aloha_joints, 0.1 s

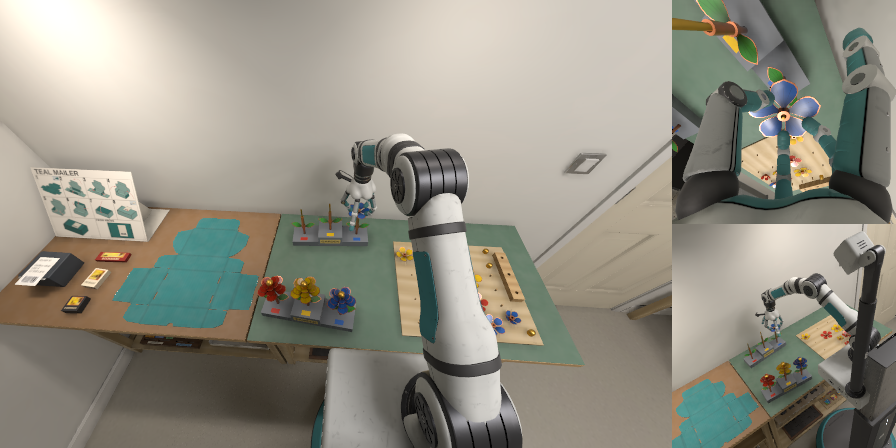R joints -13 48 75 0 57 99, 697 147 189, 0 0 -100, 6 -100 0, 49, tips 0 -32 146, 93 -31 143, 19 26 146, -20 26 146, -102 -33 138. Torso joints 802. Base. Camera 21 193 894, 64 4 -76, 7 -100 0
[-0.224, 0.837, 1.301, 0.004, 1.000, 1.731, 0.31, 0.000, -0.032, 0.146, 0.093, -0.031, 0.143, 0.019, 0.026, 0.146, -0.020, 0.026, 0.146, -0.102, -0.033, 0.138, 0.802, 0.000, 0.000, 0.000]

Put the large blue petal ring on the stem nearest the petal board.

[-0.224, 0.843, 1.306, 0.004, 0.989, 1.731, 0.21, 0.000, -0.027, 0.144, 0.093, -0.031, 0.143, 0.017, 0.023, 0.145, -0.018, 0.024, 0.145, -0.102, -0.034, 0.138, 0.802, 0.000, 0.000, 0.000]
